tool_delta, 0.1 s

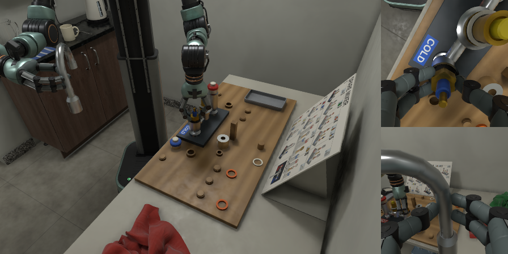R -352 350 636, 97 17 -18, -18 0 -98, 13, tips 0 -15 144, 12 15 146, -12 15 145. L -1 602 795, 0 100 0, 100 0 1, 22, tips 0 19 145, 12 -19 146, -12 -20 146. Base. Camera 717, -2 64 77, 100 3 0

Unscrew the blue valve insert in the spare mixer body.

R501500500500500500487t500531482i500470484m500471485 L500500502500499490484t500464478i500527488m500530486 B500500500
